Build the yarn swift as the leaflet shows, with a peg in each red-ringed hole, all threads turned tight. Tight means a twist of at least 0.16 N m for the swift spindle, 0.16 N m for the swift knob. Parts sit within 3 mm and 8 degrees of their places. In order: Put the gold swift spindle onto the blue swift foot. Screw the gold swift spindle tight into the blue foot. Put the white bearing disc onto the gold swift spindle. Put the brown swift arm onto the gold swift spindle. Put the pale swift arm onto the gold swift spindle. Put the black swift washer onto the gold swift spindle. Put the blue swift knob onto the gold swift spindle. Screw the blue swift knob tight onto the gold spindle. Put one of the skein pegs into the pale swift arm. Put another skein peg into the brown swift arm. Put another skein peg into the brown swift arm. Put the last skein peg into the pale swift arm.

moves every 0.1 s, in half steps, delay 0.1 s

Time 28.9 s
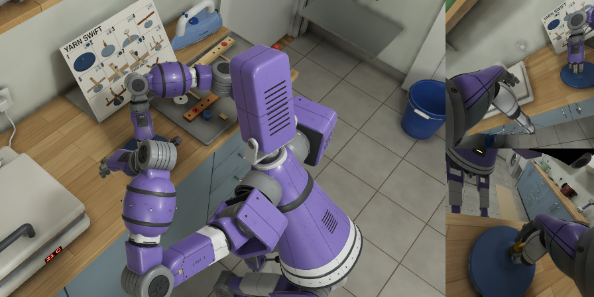C553 R462848509500600500525500403027t515525624i524567625m506567625r490541566e522804550 L459781433500600500587500451096t515512623i521394624m504394625r487393622e477782364

R500500500500510500500i500495500m499500500e507494510
R499500502500518500500i499494500m500501500e513498515
R499500502500550500500t501507499i499497499m500496499
R499502502500588500500t501514498i498494498m500492498r500500497e567496561
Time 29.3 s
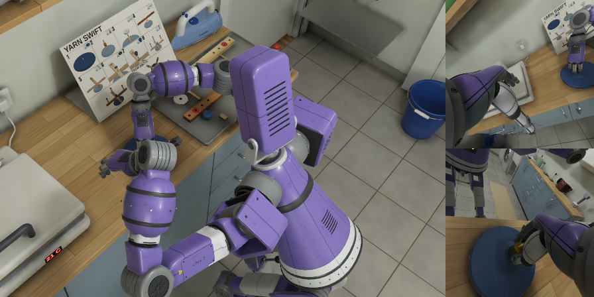C553 R462848509500600500514500401026t515523624i524563626m506566626r490541566e524804552 L459781432500600500587500451096t515512623i521394624m504394625r487393622e477782364

R499502502499608502500t502519495i498491496m500490496
R499500502499612502500r500500497e570466554
R499500502499604502500t501516496r500500497e557450539
R499500502497592501500i498490497m499490496
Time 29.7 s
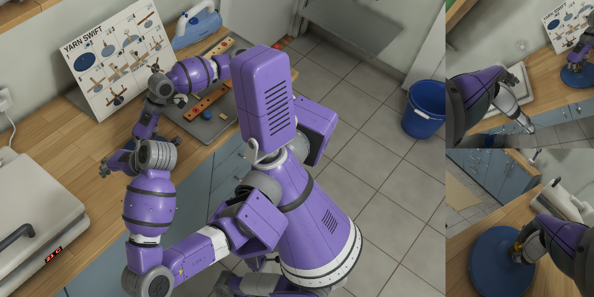C553 R462848509500600501443501418022t515527624i524563625m507565625r490541562e537800563 L459782433500600500587500451096t515512623i521394624m504394625r487393622e477782364

R499500502497588501500r500500497e521448507
R499500502499584502500r500501497e506446496
R499500502500582500500
R499500502500582500500r500501498
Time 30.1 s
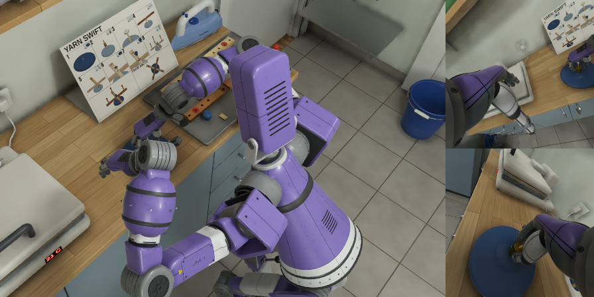C553 R462848509500600500406500467022t515527624i524563625m506565625r490541558e542789565 L459781433500600500587500451096t515512623i521394624m504394625r487393622e477782364

R499500502500592500500e461480469
R499500502502608501500r500501498
R499500502502616501500
R499500502502616501500e425494429
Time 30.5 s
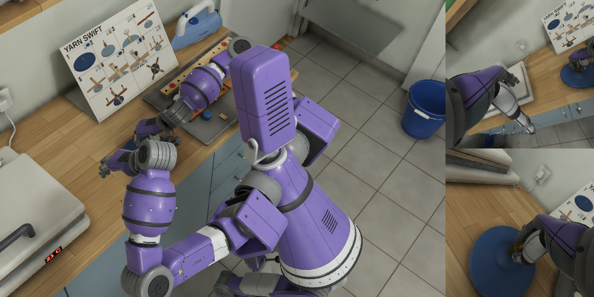C553 R461848509500600500407500536022t515527624i524563625m506565625r490542556e534785559 L459781433500600500587500451096t515512623i521394624m504394625r487393622e477782364

R499500502500618500500
R502500501501616498500e430504416
R502500501503616499500e441498416
R503500499503610499500e453480415
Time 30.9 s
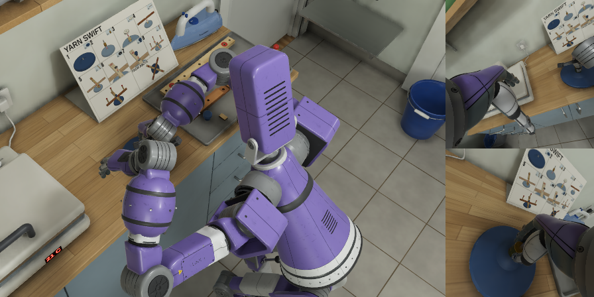C553 R461848509500600499465501594022t515527624i524563625m506565625r490543556e519785544 L459782433500600500587500451096t515512623i521394624m504394625r487393622e477782364

R503500499503576499500e471480439
hold
R501500498500504500500
hold
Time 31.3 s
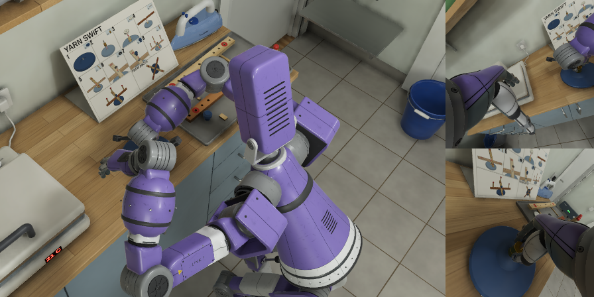C553 R461848510501600501509499600022t515527624i524563625m506565625r490543556e513783532 L459782433500600500587500451096t515512623i521394624m504394625r487393622e477783364

Rt501513496i499493497m500492497
Rt500505499i499497499m500497499
R501500498500494500500t500499500i500501500m500501500
R501500498500484500500t500499500
R501500498497472501500t500498500i500501500m500501500
R501500498497440501500t500497500i500502500m500502500e524482535
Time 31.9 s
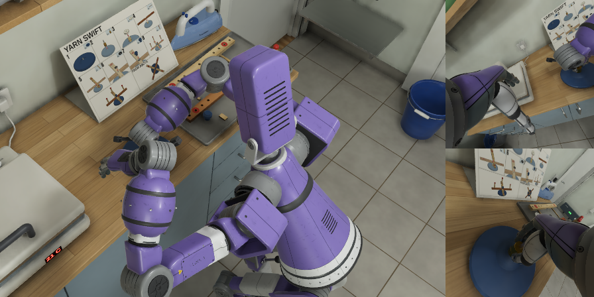C553 R461848509501600501505499600025t515526624i524565626m506567626r490543556e513782533 L459781433500600500587500451096t515512623i521394624m504394625r487393622e477783364

R500500500500406500500t500496500i500503500m500504500
R502500501500388500500t500498500i499503499e554480570
R503500499500384500500i500503500r500499502
R503500499500382500500i500503500r500499505e573494581
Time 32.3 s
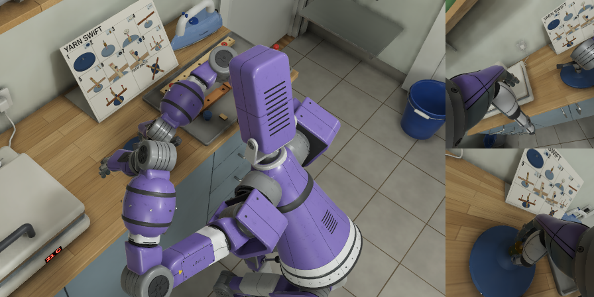C553 R461848509501600501458500591031t515522624i524568626m506570626r490543556e521779543 L459781433500600500587500451096t515512623i521394624m504394625r487393622e477783364

R502500501498382499500r500498506
R502498501497384501500r500499506e574512569
R502500501497388501500r500499505e566508554
R501500503497398501500e550500536
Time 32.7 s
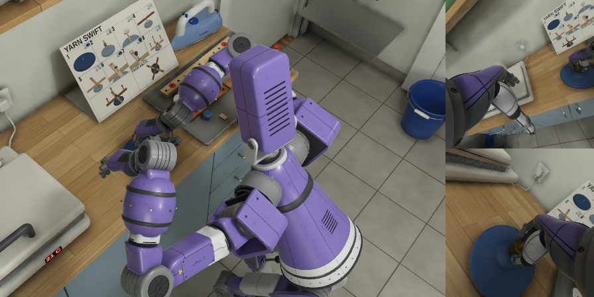C553 R462848509501600501402501520034t515522624i524571625m506571626r490541562e535779558 L459781433500600500587500451096t515512623i521394624m504394625r487393622e477783364

R498498504497412501500r500500502
R497498503497424501500
R497500501497424501500e504564520
R497498501499422502500e492594514
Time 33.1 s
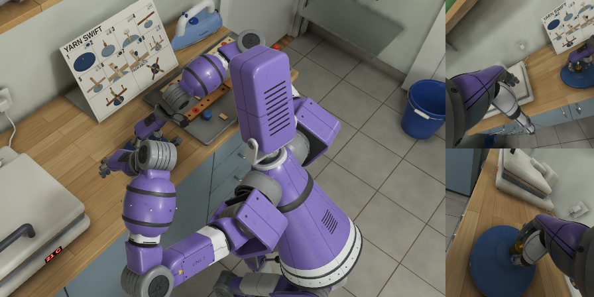C553 R462848509500600501411501455034t515522624i524571625m506571626r490540566e542781563 L459781433500600500587500451096t515512623i521394624m504394625r487393622e477782364

R501500503500418500500e478606501
R501502503500410500500
R499502502500398500500
R497500501500388500500
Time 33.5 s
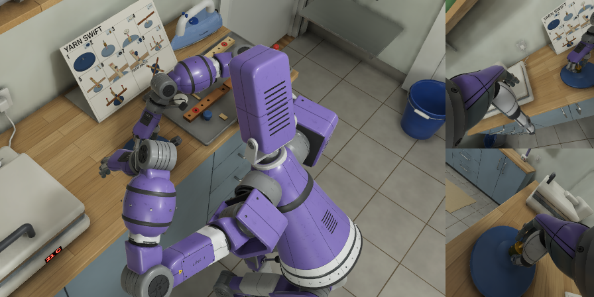C553 R462848509500600500451500413034t515522624i524571625m506571626r490540566e538800564 L459781433500600500587500451096t515512623i521394624m504394625r487393622e477782364

R498500499500386500500
R499500497500418500500
R499500497503460499500
hold
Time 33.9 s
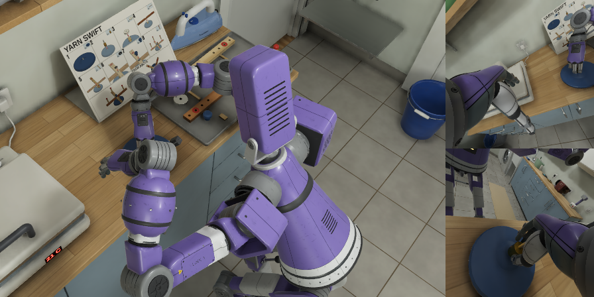C553 R462848509499600498518498402034t515522624i524571625m506571626r490540566e523805551 L459781433500600500587500451096t515512623i521394624m504394625r487393622e477782364

hold
R500502500502502501500i500499500m501498499
R500502500500504500500t500504500i500495500m501494499
R500500500500506500500m500495500
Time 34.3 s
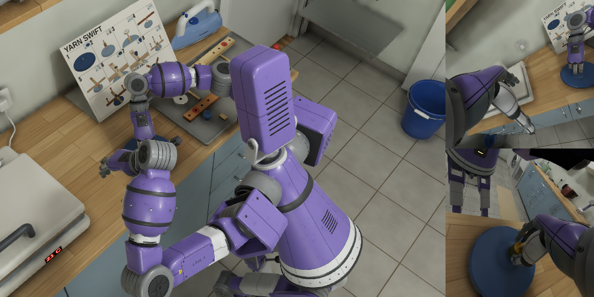C553 R462848509500600499526500404034t515522624i524571625m506571626r490540566e522804550 L459781433500600500587500451096t515512623i521394624m504394625r487393622e477782364

R500500500500506500500t500504500i500495500m500496500
R500500500500510500500t500499500i500495500m500495500
R500500500500522500500i500495500m500499500e518494519
R499500502502558501500
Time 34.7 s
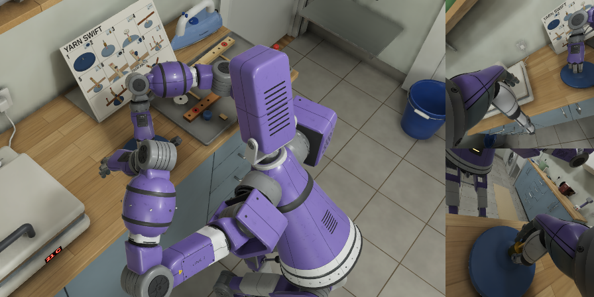C553 R462848509500600499521499402026t515525624i524565626m506565625r490540566e523804551 L459781433500600500587500451096t515512623i521394624m504394625r487393622e477782364

R498500504502594501500t501508499i499498499m500497499
R501500503500610500500t501515497i498494498m500493497r500500497e577482563
R499500502497608501500t501519495i498491497m499490496e567462550
R497500501497600501500i498490497r500500497e554448535
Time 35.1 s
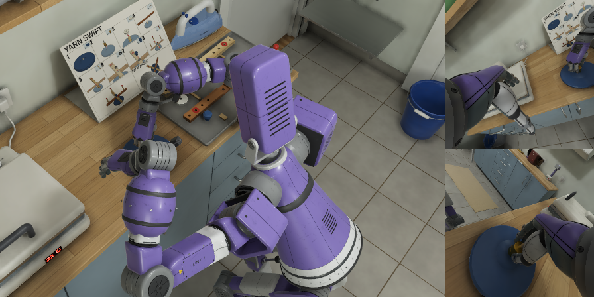C553 R462848509500600501465501406023t515527624i524564626m507566626r490540565e534802561 L459781433500600500587500451096t515512623i521394624m504394625r487393622e477782364

R499500502499590502500t501516496r500500497
R499500502499588502500e519444506
R499500502499584502500r500500497
R497500501500580500500r500501497e487462485
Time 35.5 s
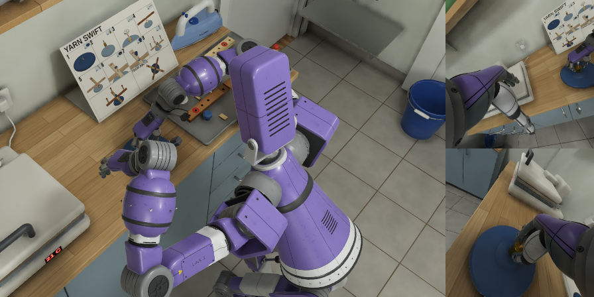C553 R462848509500600501414500449022t515527624i524564625m506565625r490540561e542791566 L459781433500600500587500451096t515512623i521394624m504394625r487393622e477783364

R497500501500586500500
R497500503500598500500r500501498
R497500503500612500500e439484451
R497500503500618500500t501516495r500501498
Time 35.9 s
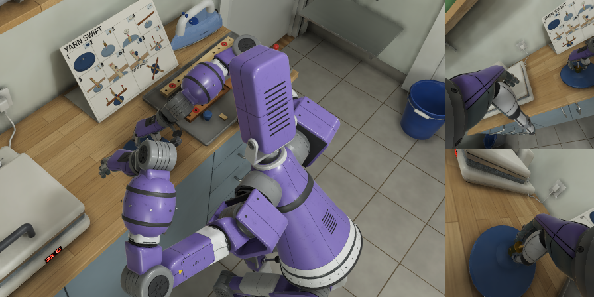C553 R462848509501600500400501509022t515527624i524563625m506565625r490542558e537786562 L459781433500600500587500451096t515512623i521394624m504394625r487393622e477782364

R497500501502618501500e425490427
R499500502502618501500
R499500502502618501500e433510419
R500500500501620498500e442498415
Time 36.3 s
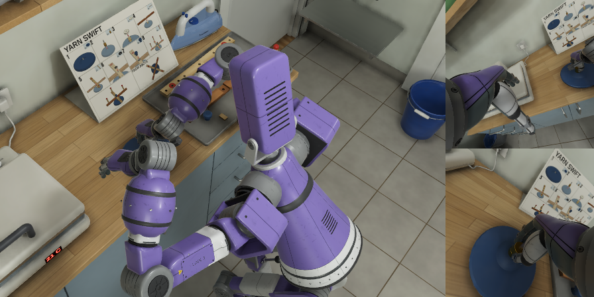C553 R461848509500600500441500580022t515526624i524562625m506564625r490542556e522784547 L459781433500600500587500451096t515512623i521394624m504394625r487393622e477783364

R500500500501606498500e456482419
R501500498501566498500e475480445
R501498498500522500500
hold
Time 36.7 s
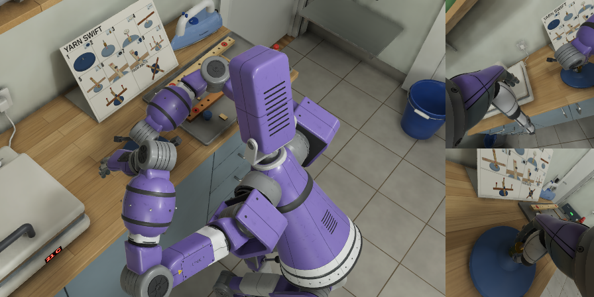C553 R461848510501600500508500600022t513527624i524562625m505565625r490542556e513783532 L459781433500600500587500451096t515512623i521394624m504394625r487393622e477782364

R501500498500500500500t502512498i499495499m501494498r500501500
hold
Rt502508498i499496498m500495498
R500500500500498500500t500502499i500498499m499498499r500499500
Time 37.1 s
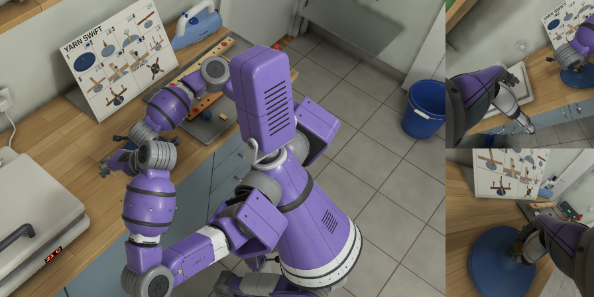C553 R461848509501600500509500600023t514527624i524563626m506566626r490543556e513782532 L459781433500600500587500451096t515512623i521394624m504394625r487393622e477782364

R498500499500494500500t500499500i500499500m499500500
R500500500500484500500t500499500i500501500m500501500
R501500498500468500500t500498500i499501500m500501500
R501500498500432500500t500497500i500502500m500502500
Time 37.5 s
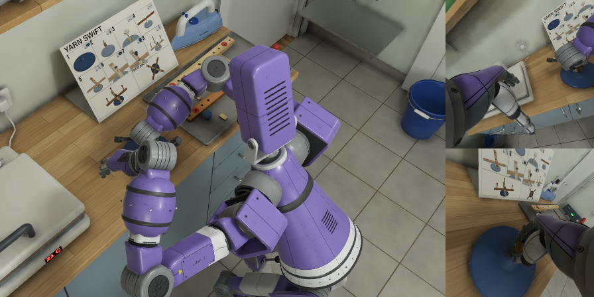C553 R461848509500600500501500600026t514525624i524565626m505567626r490542556e513782533 L459781433500600500587500451096t515512623i521394624m504394625r487393622e477782364

R501500498500402500500t500496500i500503500m500503500e544476559
R503500499500386500500t500499500
R503500499498384499500i500504500m500502500r500499502e566486578
R503500499498384499500r500499505
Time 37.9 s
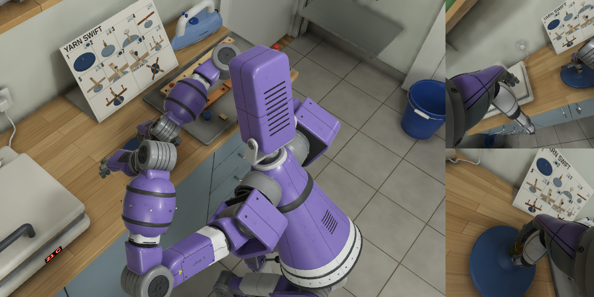C553 R461848509501600501436500577032t514522624i524568626m505570626r490542556e521778543 L459781433500600500587500451096t515512623i521394624m504394625r487393622e477783364

R503500499497384501500t501500500m501501499r500499505e577510578
R504500502497386501500r500499506
R503498503497390501500r500499505e562502548
R501498503497404501500
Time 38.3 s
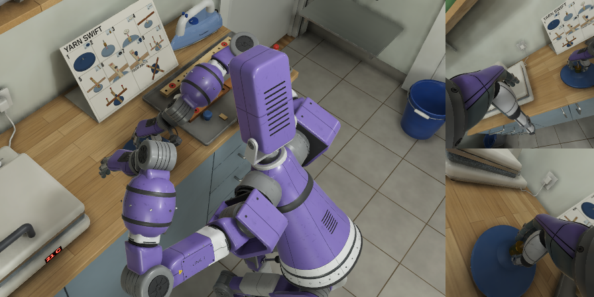C553 R462848509501600501400501504033t515522624i524570626m506571625r490540563e536780559 L459781433500600500587500451096t515512623i521394624m504394625r487393622e477783364

R499498502497420501500r500500502
R499502502498428499500
R497500503497426501500e502560516
R497500501499422502500e492596514 Le499500502
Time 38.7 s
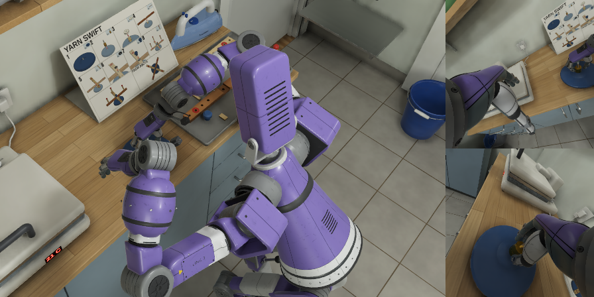C553 R462848509500600501411501454033t515522624i524570626m506571625r490540566e542782564 L459781433500600500587500451096t515512623i521394624m504394625r487393622e477782364

R499500502500420500500e479608502
R498502504501410498500
R499504502501396498500
R498500499500386500500
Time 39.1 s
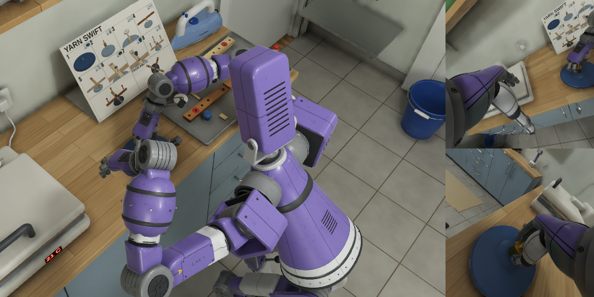C553 R462848510500600500461500408033t515522624i524570626m506571625r490540566e537801564 L459781433500600500587500451096t515512623i521394624m504394625r487393622e477783364

R498500499500386500500e416506423
R499500497500420500500
R500498500502464501500
R501500503503492499500
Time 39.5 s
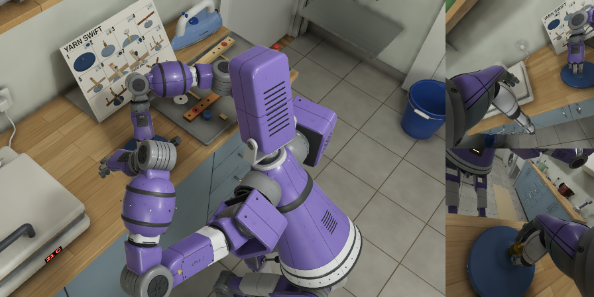C553 R462848509499600498523499403033t515522624i524570626m506571625r490540566e523804551 L459781433500600500587500451096t515512623i521394624m504394625r487393622e477783364

hold
hold
R498500499502502501500t500501500i499497499m500499500
R500500500502504501500t500504500i499494499m500496500
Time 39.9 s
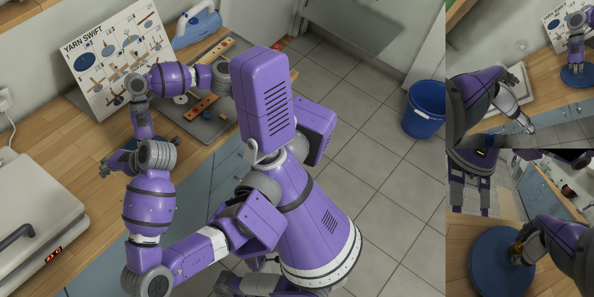C553 R462848509500600499526499404033t515522624i524570626m506571625r490540566e522804550 L459781433500600500587500451096t515512623i521394624m504394625r487393622e477783364

R500500500500506500500i500495500
R500500500500506500500t500504500i500497500m500496500
R500500500500510500500t500499500i500501500m500496500
R500500500500522500500m500496500
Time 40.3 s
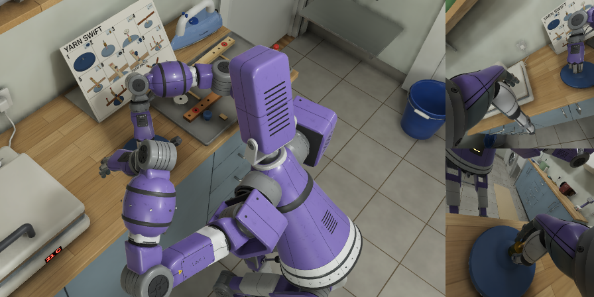C553 R462848509500600500522500403026t515525624i524566625m506567625r490540566e523804551 L459781433500600500587500451096t515512623i521394624m504394625r487393622e477783364

R500502500500560500500t500503500i500499500m500499500
R499502502500594500500t501510498i500495499m500497498r500500498e568492564
R501500503500610500500t502515497i499493499m500495498r500500497
R500498500499610502500t502516496i499492498m499492497r500500497e566460547
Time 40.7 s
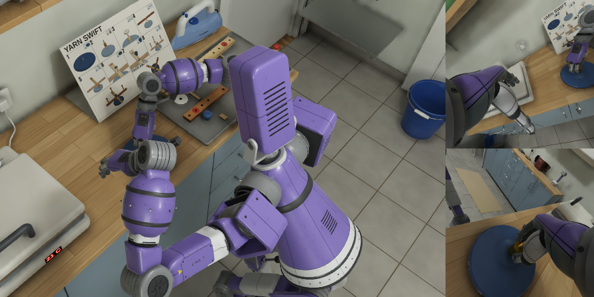C553 R462848509500600501475501403024t514527624i524566625m507566625r490540565e531803558 L459782433500600500587500451096t515512623i521394624m504394625r487393622e477783364

R500498500499602502500t503516496i498490498m499491497r500500497e553446533
R500500500497588501500i498490497r500500497
R500500500497584501500t502518495i498489497m500491497r500500497e515450507
R498498499499584502500r500501497e504448495
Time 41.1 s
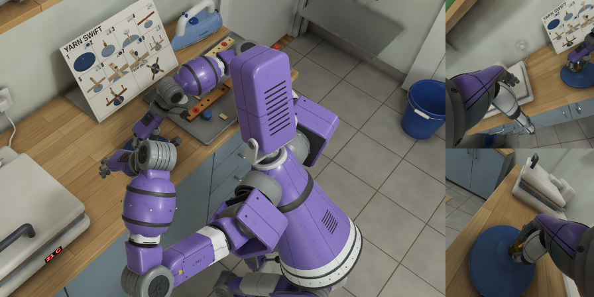C553 R462848509500600501418501443022t514527624i524565625m506565625r490540561e541794566 L459782433500600500587500451096t515512623i521394624m504394625r487393622e477782364

R498498499499580502500
R498500499500584500500t503518495i499490497r500501498
R497500501500598500500e455480464
R497500501500610500500r500501498
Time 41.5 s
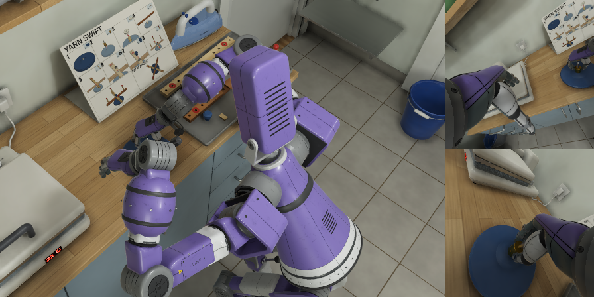C553 R462848509500600500400500499022t514527624i524564625m506565625r490542558e539787563 L459781433500600500587500451096t515512623i521394624m504394625r487393622e477783364

R496500500500620500500e423488432
R496500500500620500500
R496500500503618499500e425498418
R497500501503620499500
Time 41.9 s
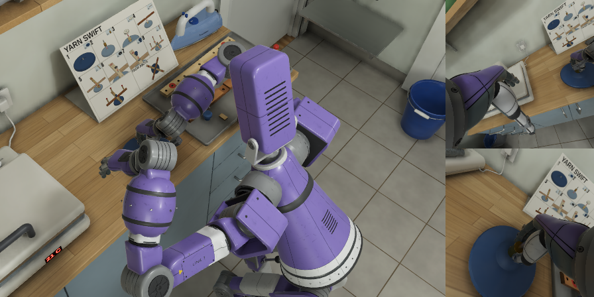C553 R461848510500600499433500574022t513526624i524563625m506564625r490542556e526784552 L459781433500600500587500451096t515512623i521394624m504394625r487393622e477782364

R498500499503618499500t505520494m500493497r500501500e442498415
R498500499501608498500e455480416
R496498498501568498500
hold
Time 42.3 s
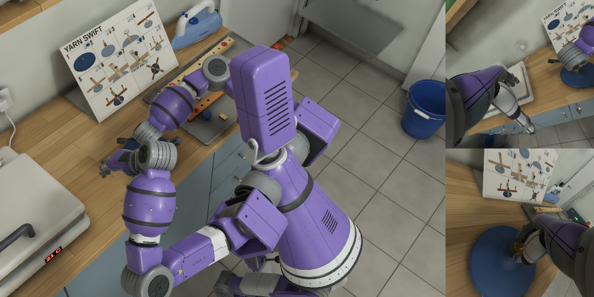C553 R461848510500600500504500600022t512527624i524563625m506565625r490543556e514783535 L459781433500600500587500451096t515512623i521394624m504394625r487393622e477782364

R498498499500504500500t508519495m499491497
hold
hold
R500500500500500500500
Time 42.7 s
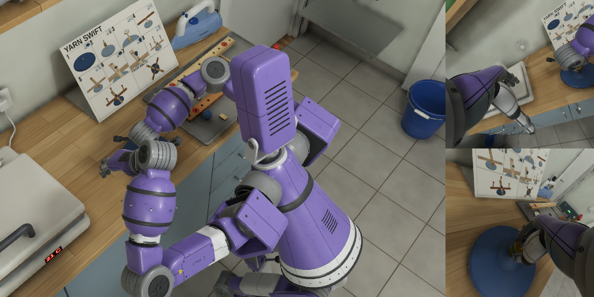C553 R461848510500600501509499600022t513527624i524564625m506564625r490543556e513783532 L459781433500600500587500451096t515512623i521394624m504394625r487393622e477782364

hold
R498500499
hold
Rt505516496i498493498m500494498
R496500500498498499500t502506499i499497499m500498499
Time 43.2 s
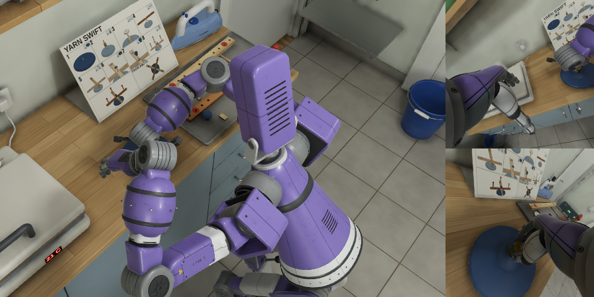C553 R462848510500600501509499600022t514527624i524564625m506564625r490543556e513783532 L459781433500600500587500451096t515512623i521394624m504394625r487393622e477782364

R496500500498496499500t500499500i501500500m500501500
R496500500498488499500t500499500i501501500m500501500
R496500498498474499500t501499500i500502500m500502500
R499500497498440499500t501498500i500503500m500502500
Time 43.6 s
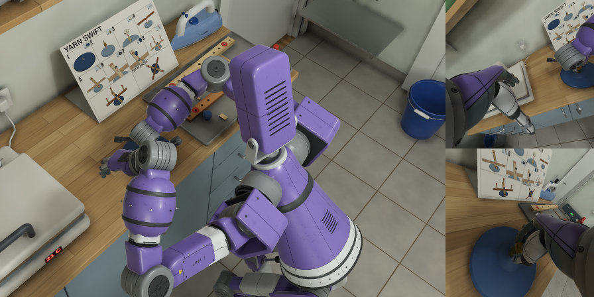C553 R461848510500600501502499600026t514524624i524565625m505566625r490543556e513783533 L459781433500600500587500451096t515512623i521394624m504394625r487393622e477782364

R502500496498406499500t501496500i500506500m500504500r500499501e539478555
R505500498501388498500t500497500m500504500r500498505
R505500498500384500500t500499500m501503500r500499505e564486577
R505500498498382499500t500501500i499501500r500499505
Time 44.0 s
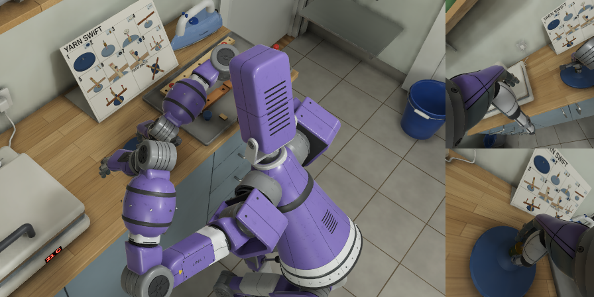C553 R461848509500600501449500586033t515521624i524570625m505570626r490542558e520779543 L459781433500600500587500451096t515512623i521394624m504394625r487393622e477782364

R503500499498386499500r500499505e574504575
R503500499498388499500r500499504
R504500502498388499500r500499503e563504550
R503500503497400501500
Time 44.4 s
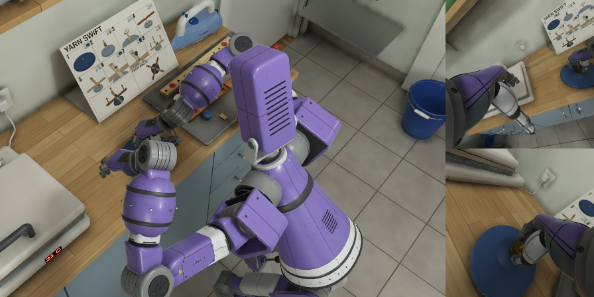C553 R462848508501600501400501509034t515522624i523571625m506571626r490541565e535779558 L459781433500600500587500451096t515512623i521394624m504394625r487393622e477782364

R498498504497418501500
R499500502497426501500
R497500501497428501500e502550514
R499500502498424499500e494584513
